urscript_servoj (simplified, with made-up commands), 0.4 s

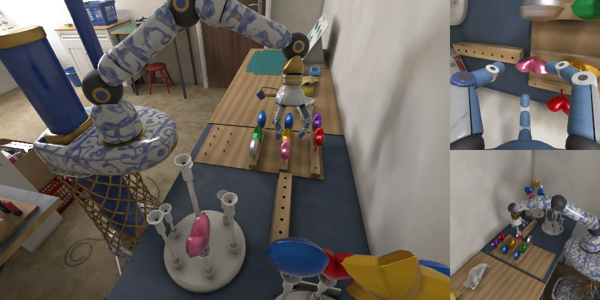R joints -31 52 -27 69 4 66 -49, 618 87 161, 1 -31 -95, 49 83 -26, 73, tips 0 -45 147, 39 22 146, -38 22 146. Torso joints 573. Base. Camera 601 -533 600, -23 73 -64, 97 24 -7
servoj([-0.5457, 0.8996, -0.4709, 1.2122, 0.0617, 1.1522, -0.8561])
rq_move(123)
set_thumb([0.000, -0.045, 0.147])
set_index([0.039, 0.022, 0.146])
set_middle([-0.038, 0.022, 0.146])
set_torso([0.573])
set_base([0.000, 0.000, 0.0000])

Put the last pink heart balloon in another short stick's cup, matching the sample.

servoj([-0.5413, 0.9104, -0.4657, 1.2186, 0.0652, 1.1323, -0.8555])
rq_move(137)
set_thumb([0.000, -0.040, 0.147])
set_index([0.035, 0.020, 0.146])
set_middle([-0.034, 0.020, 0.147])
set_base([0.000, 0.000, 0.0004])
